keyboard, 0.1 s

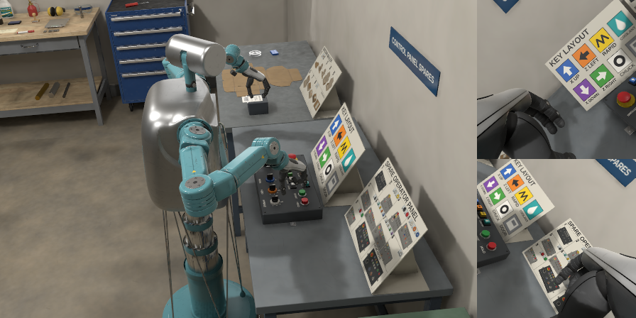R 125 996 1407, 0 100 1, 91 -1 41, 39, tips 15 10 125, 15 84 125, 6 43 74. L 29 987 2132, 0 100 0, -100 0 -8, 38, tips 15 -20 124, 24 -73 126, 6 -74 125. Base. Camera 1304, -3 53 85, 100 6 0

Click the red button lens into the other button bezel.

R> a6 r5 s21 e3
